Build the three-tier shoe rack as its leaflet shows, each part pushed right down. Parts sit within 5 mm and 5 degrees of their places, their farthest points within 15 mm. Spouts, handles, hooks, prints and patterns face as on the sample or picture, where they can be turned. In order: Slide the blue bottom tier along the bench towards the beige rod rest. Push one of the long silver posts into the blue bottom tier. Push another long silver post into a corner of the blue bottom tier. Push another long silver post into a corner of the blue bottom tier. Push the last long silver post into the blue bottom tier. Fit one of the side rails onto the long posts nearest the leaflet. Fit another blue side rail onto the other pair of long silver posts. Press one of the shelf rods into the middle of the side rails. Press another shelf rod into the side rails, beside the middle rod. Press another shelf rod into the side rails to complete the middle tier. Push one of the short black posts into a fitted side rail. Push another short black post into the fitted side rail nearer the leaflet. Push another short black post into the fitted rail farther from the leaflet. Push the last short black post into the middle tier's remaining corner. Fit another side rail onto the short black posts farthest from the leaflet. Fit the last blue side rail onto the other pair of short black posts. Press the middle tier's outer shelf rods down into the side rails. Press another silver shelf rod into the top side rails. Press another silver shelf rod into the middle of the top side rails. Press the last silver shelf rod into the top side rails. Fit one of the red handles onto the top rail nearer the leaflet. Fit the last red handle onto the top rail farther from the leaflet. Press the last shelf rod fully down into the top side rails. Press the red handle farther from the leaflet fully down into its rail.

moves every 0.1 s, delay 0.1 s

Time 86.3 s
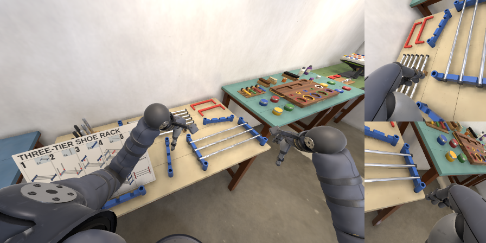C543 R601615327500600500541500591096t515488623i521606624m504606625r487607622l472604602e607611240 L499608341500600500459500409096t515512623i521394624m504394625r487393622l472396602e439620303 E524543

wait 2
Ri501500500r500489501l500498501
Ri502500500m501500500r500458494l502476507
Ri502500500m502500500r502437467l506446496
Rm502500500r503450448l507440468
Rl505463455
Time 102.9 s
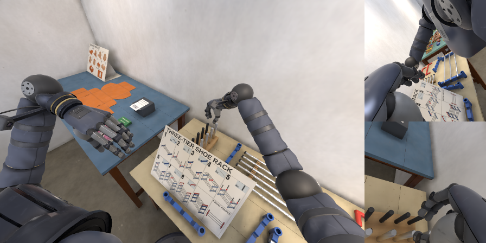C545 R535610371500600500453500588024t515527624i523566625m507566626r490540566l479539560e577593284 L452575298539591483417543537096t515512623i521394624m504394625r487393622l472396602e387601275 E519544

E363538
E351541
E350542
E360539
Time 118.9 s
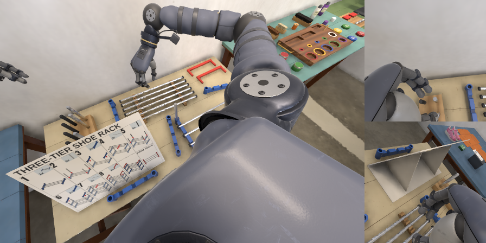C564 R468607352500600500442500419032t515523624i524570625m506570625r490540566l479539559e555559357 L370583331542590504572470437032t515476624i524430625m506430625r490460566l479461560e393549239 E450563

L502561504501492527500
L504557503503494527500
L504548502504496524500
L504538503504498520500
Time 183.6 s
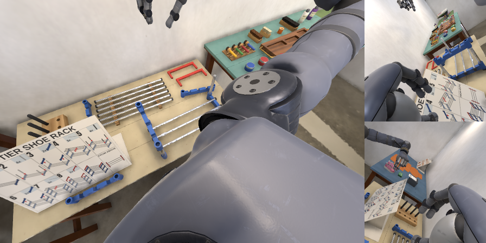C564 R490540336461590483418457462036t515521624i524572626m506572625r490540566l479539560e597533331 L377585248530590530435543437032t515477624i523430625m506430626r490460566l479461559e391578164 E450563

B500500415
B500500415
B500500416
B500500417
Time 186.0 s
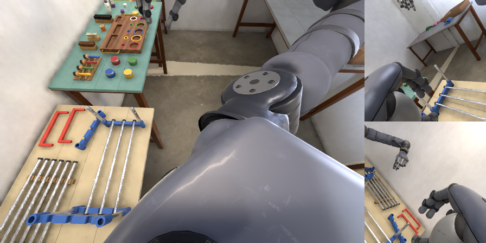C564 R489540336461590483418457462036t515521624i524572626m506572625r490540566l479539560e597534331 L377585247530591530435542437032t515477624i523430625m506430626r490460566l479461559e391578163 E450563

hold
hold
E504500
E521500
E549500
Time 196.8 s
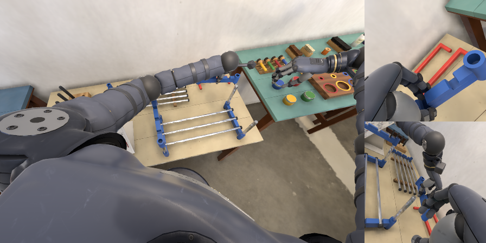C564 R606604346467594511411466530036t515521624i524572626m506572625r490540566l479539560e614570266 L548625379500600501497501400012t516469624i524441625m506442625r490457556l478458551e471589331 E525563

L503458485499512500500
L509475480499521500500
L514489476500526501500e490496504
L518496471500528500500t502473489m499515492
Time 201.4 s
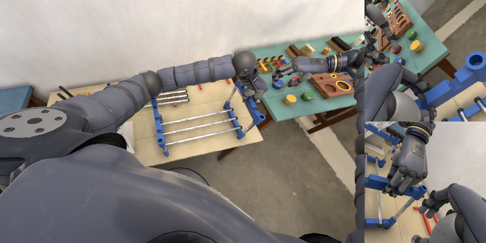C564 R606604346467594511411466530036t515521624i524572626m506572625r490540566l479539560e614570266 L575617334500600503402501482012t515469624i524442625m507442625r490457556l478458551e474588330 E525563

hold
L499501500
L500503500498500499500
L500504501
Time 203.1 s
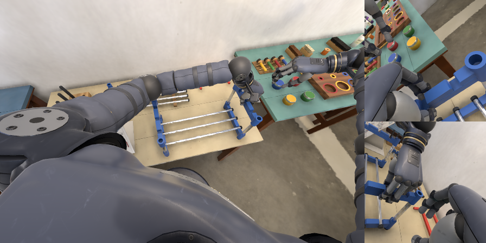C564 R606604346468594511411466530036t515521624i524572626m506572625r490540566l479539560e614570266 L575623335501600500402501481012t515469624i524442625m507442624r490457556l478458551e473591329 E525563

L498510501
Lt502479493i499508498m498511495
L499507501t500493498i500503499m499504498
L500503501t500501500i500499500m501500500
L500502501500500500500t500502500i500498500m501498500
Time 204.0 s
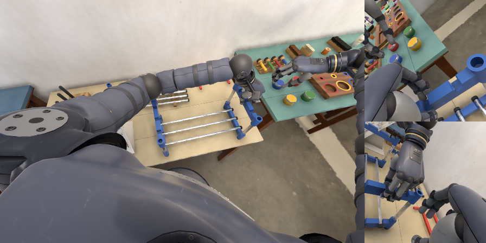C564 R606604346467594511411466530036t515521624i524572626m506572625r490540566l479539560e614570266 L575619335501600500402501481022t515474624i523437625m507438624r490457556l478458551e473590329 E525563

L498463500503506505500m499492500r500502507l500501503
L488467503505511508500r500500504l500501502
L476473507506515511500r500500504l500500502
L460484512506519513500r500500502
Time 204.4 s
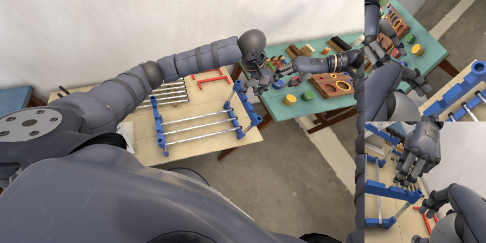C564 R605604346467594511411466530036t515521624i524572626m506572625r490540566l479539560e614570266 L571604336492600506401493493036t515479624i523428625m507428625r490459562l478460555e475581333 E525563

L447495515505521514500r500500502l500500502
L441501517503521513500e463488511
L441501518502521512500r500501501l500500502
L441501518501522511500r500501501
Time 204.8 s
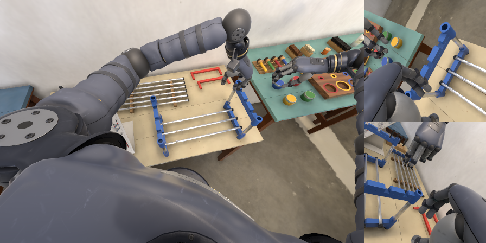C564 R606604346467594511411466530036t515521624i524572626m506572625r490540566l479539560e614570266 L548602343477596518406474521037t515479624i523428625m506427625r490459565l478460557e465574338 E525563

L441501517500523510500r500501501
L440501517499522508500l501500501
L440501518498522507500
L439501518496522506500
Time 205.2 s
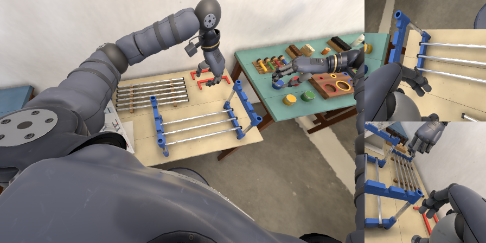C564 R606604346467594511411466530036t515521624i524572626m506572625r490540566l479539560e614570266 L519602352473592528425461554037t515479624i523428625m506427625r490460566l479460559e443570340 E525563

L439501518495522505500l500501501
L439501518495522503500
L439500519495522502500e461489490
L439500519494521501500e462482490
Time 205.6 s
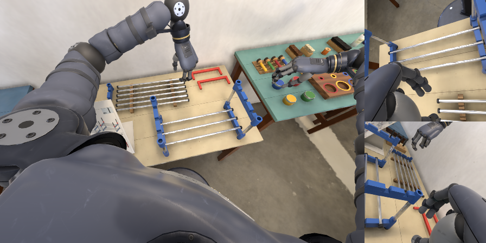C564 R606604346467594511411466530036t515521624i524572626m506572625r490540566l479539560e614570266 L496602359478593530446463575037t515479624i523428625m506427625r490460566l478461560e430569337 E525563

L440501518493520499500e466484489
L441503517492521497500e468485487
L445507515493522496500e473489487
L454521509495517496500e478498487
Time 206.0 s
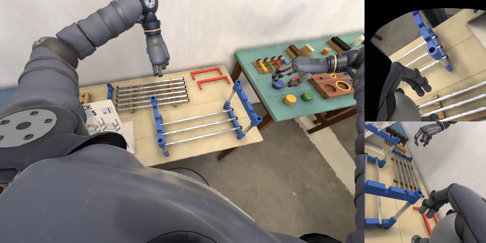C564 R606604346467594511411466530036t515521624i524572626m506572625r490540566l479539560e614570266 L468603368491596525475474593037t515479624i523428625m506427625r490460566l478461560e412561331 E525563

L465537500496510497500e481506486
L481549492e486510488
L494557485500502500500
L501559482
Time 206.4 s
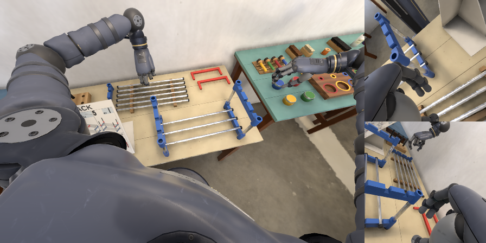C564 R606604346468594511411466530036t515521624i524572626m506572625r490540566l479539560e614570266 L459620366496598522483478596037t515479624i523428625m506427625r490460566l478461560e406563327 E525563

L504557482500500500500
L504553483
L502547487
L501537493
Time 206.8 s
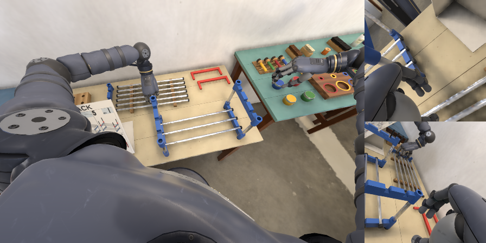C564 R606604346467594511411466530036t515521624i524572626m506572625r490540566l479539560e614570266 L460645359496598522484478596037t515479624i523428625m506427625r490460566l478461560e405571324 E525563

L501528498
L500515501
hold
L500500500
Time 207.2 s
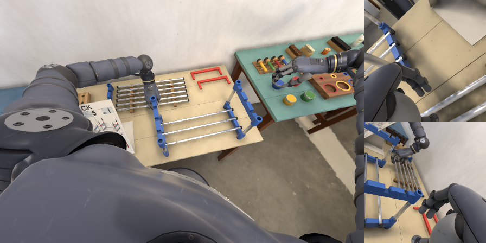C564 R606604346468594511411466530036t515521624i524572626m506572625r490540566l479539560e614570266 L460655358496598522484478596037t515479624i523428625m506427625r490460566l478461560e407576323 E525563

hold
Lt500496500i500502500m500503500
Lt500495500i500503500
Lm500504500
Lt500496500i500503500m500504500
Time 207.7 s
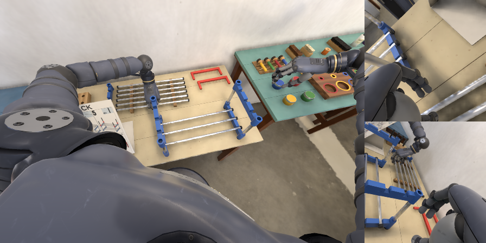C564 R606604346467594511411466530036t515521624i524572626m506572625r490540566l479539560e614570266 L460655358496598522484478596030t515475624i523430625m506430625r490460566l478461560e407576323 E525563

Lt500497500i500503500
Lt500497500i500503500m500503500
Lt500501500i500499500m500499500
Lt500493499i500502500m500503500r500500499l501500499
Lt500499500m500501500r500500501
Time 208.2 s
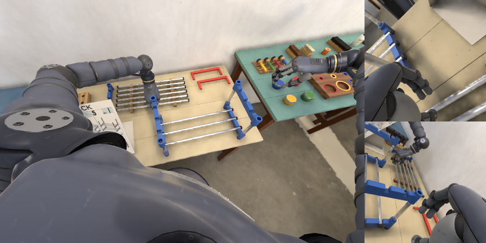C564 R606604346467594511411466530036t515521624i524572626m506572625r490540566l479539560e614570266 L460655358496598522484478596024t515472624i523433625m506433625r490460566l478461560e407576323 E525563

Lt500492498i500503499m500503499r500500499
Lt500502501i500501501m500500501r500500501
Lt500495499i500502500m500502500r500500499
Lt501488496i499506498m500506498r500500497l500500498
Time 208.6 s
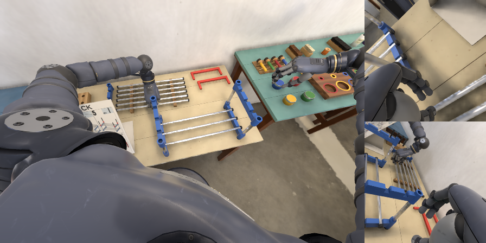C564 R606604346467594511411466530036t515521624i524572626m506572625r490540566l479539560e614570266 L460655358496598522484478596018t515468624i523435625m506436625r490460566l479461559e407576323 E525563

Lt500503500i500499500m500499500r500499500l500500501
Li501497501r500500501l500500501
L500501500t499510503
L500507501r500500501
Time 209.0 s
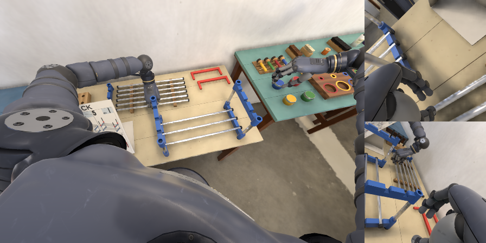C564 R606604346467594511411466530036t515521624i524572626m506572625r490540566l479539560e614570266 L460655358496598522484478596020t515470624i524435625m506435625r490460566l479461559e407576323 E525563

L500514503501501500500
L499515503
L499513503
L500511503
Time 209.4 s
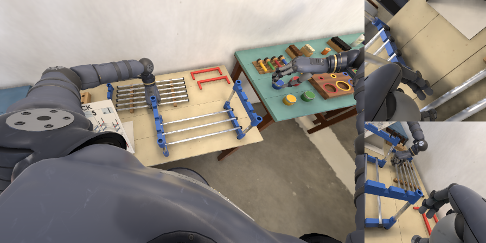C564 R606604346467594511411466530036t515521624i524572626m506572625r490540566l479539560e614570266 L460660359496597522485477596021t515471625i524435625m506435625r490460566l479461559e409578323 E525563

L500510502
hold
L500502500
hold
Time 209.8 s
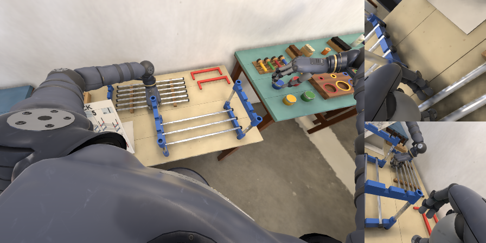C564 R606604346468594511411466530036t515521624i524572626m506572625r490540566l479539560e614570266 L460664360496597523485477596021t515471625i524435625m506435625r490460566l479461559e411580324 E525563

hold
Lt500495500i500504500m500503500
Lt500494500i500505500m500504500
Lt500494500i500505500m500504500
Lt500495500i500505500m500504500
Lt500495500i500505500m500504500
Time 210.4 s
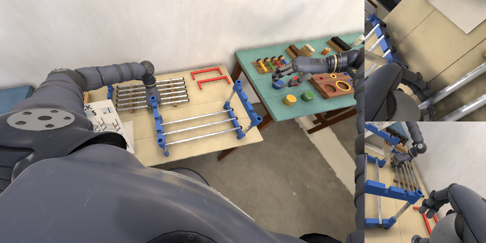C564 R606604346467594511411466530036t515521624i524572626m506572625r490540566l479539560e614570266 L460664360496597523485477596012t515466625i524440625m506439625r490460566l479461560e411580324 E525563

Lt500500499i500501500m500505501
Lt500496499i499502499m500501500
Lt501491497i499504498m500501498r500500499l500500499
Lt501487496i499506498m500503497r500500497l500500497
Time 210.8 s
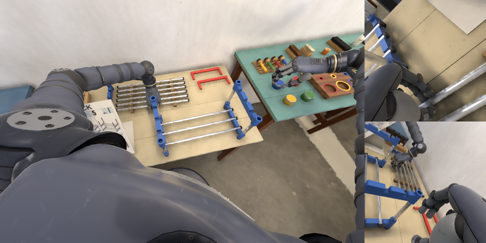C564 R606604346467594511411466530036t515521624i524572626m506572625r490540566l479539560e614570266 L460663360496597523485477596010t515466625i524441626m507442626r490460566l479461560e411580324 E525563

Lt501486496i499507498m499505498l501500497
Lt501488496m499505498r500500497
Lr500500497l501499497
hold
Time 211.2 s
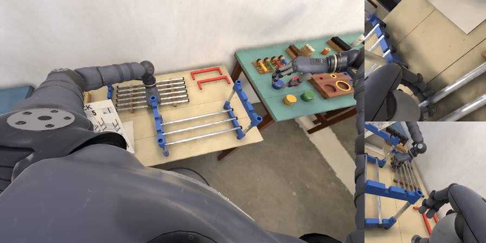C564 R606604346467594511411466530036t515521624i524572626m506572625r490540566l479539560e614570266 L460664360496597523485477596008t515463624i524441626m506441625r490460563l479461556e411580324 E525563

Lr500500497l500500498
Lr500500497l500500498
L500497500
L500486500
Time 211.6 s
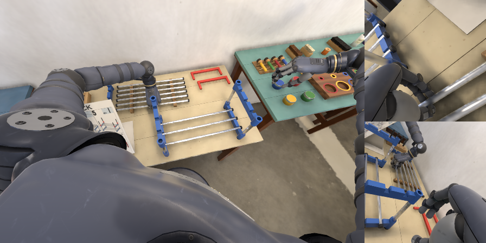C564 R606604346467594511411466530036t515521624i524572626m506572625r490540566l479539560e614570266 L460664360496597523485477596008t515464624i524441626m506441625r491460559l479461554e411580324 E525563

L500473501r499499498l500499499
L503463504
L505456507
L508449511r500499499l500499499
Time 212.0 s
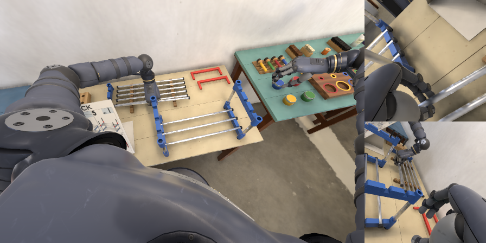C564 R606604346468594511411466530036t515521624i524572626m506572625r490540566l479539560e614570266 L461651361496597523485477596008t514464624i524442626m506441625r490459557l479459552e408575325 E525563

L510443514
L511440515
L513440514r500498499e510481513
L520444507499499500500
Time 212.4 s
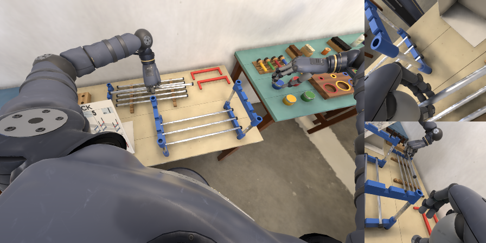C564 R606604346467594511411466530036t515521624i524572626m506572625r490540566l479539560e614570266 L464629366496597523485477596007t514464624i524442626m506441625r490459556l478459551e409570327 E525563

L529450496498499500500
L539466481496499499500
L546482469495499499500
L548493463494499499500
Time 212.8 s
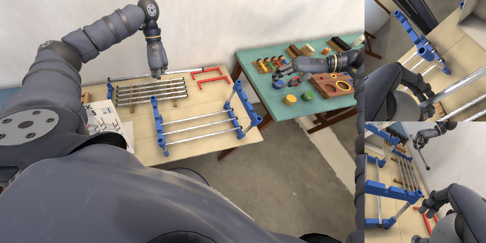C564 R606604346468594511411466530036t515521624i524572626m506572625r490540566l479539560e614570266 L479608362497598519483481597007t514464624i524442626m506441625r490457556l478459551e419565334 E525563

L548499461494498499500e523507508
L548501460494498498500e525507508
L548500460495499498500
L548500459495499499500
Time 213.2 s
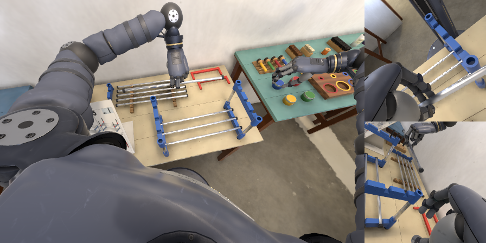C564 R606604346468594511411466530036t515521624i524572626m506572625r490540566l479539560e614570266 L497607347498599511481489598007t514464624i524442626m506441625r490457556l478459551e427568337 E525563

L548501460494498499500
L545501463494498498500
L539502467495499498500
L527510477497499499500e521507500
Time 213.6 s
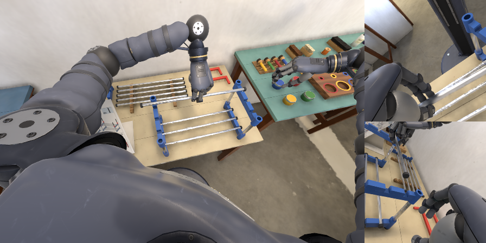C564 R606604346467594511411466530036t515521624i524572626m506572625r490540566l479539560e614570266 L518607330499600503479497598007t514464624i524442626m506441625r490457556l478459551e442573339 E525563

L514516487
L505512495
hold
hold
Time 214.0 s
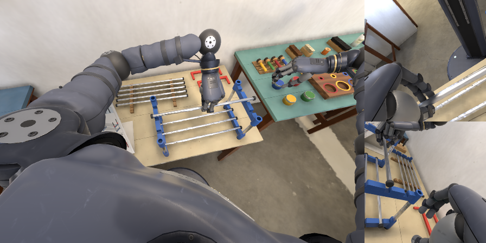C564 R606604346468594511411466530036t515521624i524572626m506572625r490540566l479539560e614570266 L526612322500600501478499598007t514464624i524442626m506441625r490457556l478459551e448576338 E525563

hold
L499503501500498500500
L498507503499497500500
L498509502
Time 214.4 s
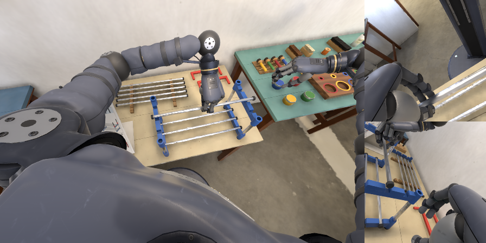C564 R606604346467594511411466530036t515521624i524572626m506572625r490540566l479539560e614570266 L525614323500600500476500597007t514464624i524442626m506441625r490457556l478459551e447577338 E525563

L499508501500499500500
L500508500
L500507500
L500504500
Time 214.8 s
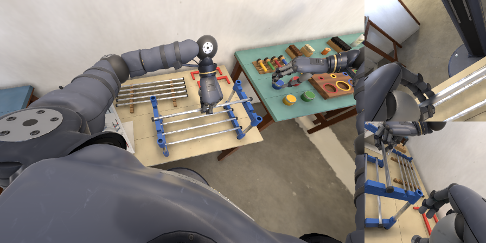C564 R606604346467594511411466530036t515521624i524572626m506572625r490540566l479539560e614570266 L525617323500600500475500597007t514464624i524442626m506441625r490457556l478459551e446578337 E525563

hold
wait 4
L499501500t503489497i498507497m500506497
hold
hold
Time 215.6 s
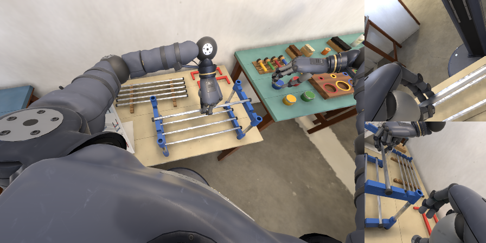C564 R606604346467594511411466530036t515521624i524572626m506572625r490540566l479539560e614570266 L525618323500600500475500597007t514464624i524442625m506441625r490457556l478459551e446579337 E525563

hold
Lt501494498i500503499m500503499
Lt500500499i501500500m499500500
Lt500502500i500499500m500498500
Lt500503500i499497500m500497500
Lt500503500i499496500m500496500
Lt500503500
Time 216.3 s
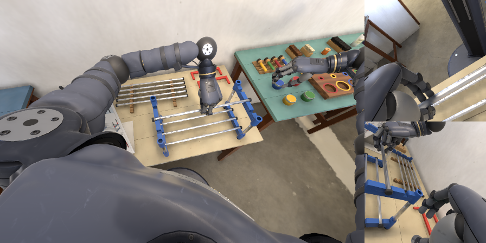C564 R606604346467594511411466530036t515521624i524572626m506572625r490540566l479539560e614570266 L525618323500600500475500597013t514467624i523439625m506439625r490457556l478459551e446579337 E525563

Lt500503500m500499500r500501502l500501501
Lt501502500r500502504l500501503
Lt501501500r500503505
Lr500501506l501501505
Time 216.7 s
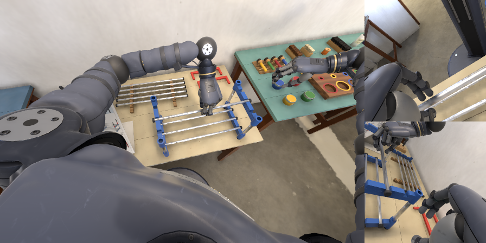C564 R606604346467594511411466530036t515521624i524572626m506572625r490540566l479539560e614570266 L525618323500600500475500597018t514470624i523437625m506437625r490458558l478459552e446579337 E525563

L500498499
L500494499r500500504l500500503
L500491499l500500502
L500491499r500500502l500500502
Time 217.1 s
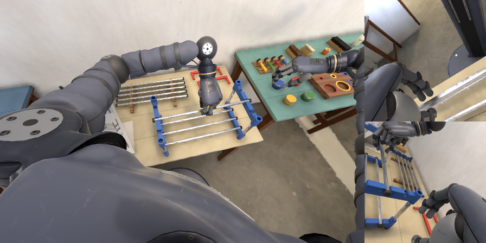C564 R606604346467594511411466530036t515521624i524572626m506572625r490540566l479539560e614570266 L525616323500600500475500597018t515470624i523437625m506437625r490460564l478460557e446578337 E525563

L500493499
hold
L500499500
hold
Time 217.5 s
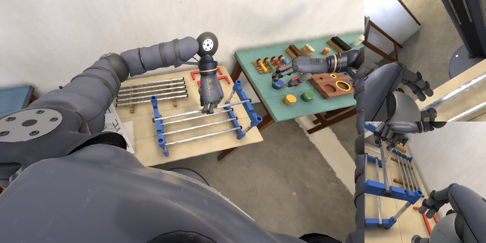C564 R606604346467594511411466530036t515521624i524572626m506572625r490540566l479539560e614570266 L525614323500600500475500597018t515470624i523437625m506437625r490459566l478460559e446577338 E525563

hold
Lt500495500i500505500m500504500
hold
Lt500495500i500505500m500504500
Lt500496500i500505500m500504500
Lt500496500i500505500m500504500
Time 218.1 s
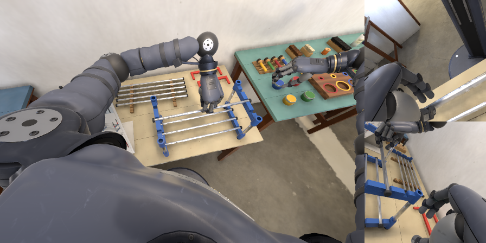C564 R606604346467594511411466530036t515521624i524572626m506572625r490540566l479539560e614570266 L525614323500600500475500597009t515465624i523442625m506441625r490459566l478460559e446577338 E525563

Lt500496500i500506500m500504500
Lt500495500i500505500m500505500
Lt500495500m500504500
Lt500496499i500504499m500502500
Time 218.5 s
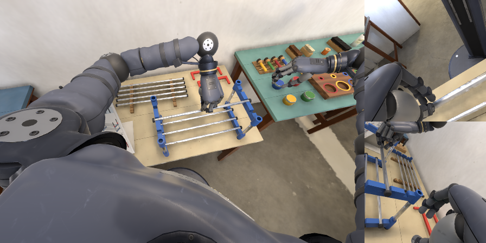C564 R606604346467594511411466530036t515521624i524572626m506572625r490540566l479539560e614570266 L525614323500600500475500597000t515460625i524448626m506447625r490459566l478460559e446577338 E525563

Lt502481492i497510496m500509496r500500498l501500499
Lt505465481i495518491m499516490r500500497l501500497
Lt504472486i496514493m499513493
Lt503482492i498510496m499508496r500500497l501500497
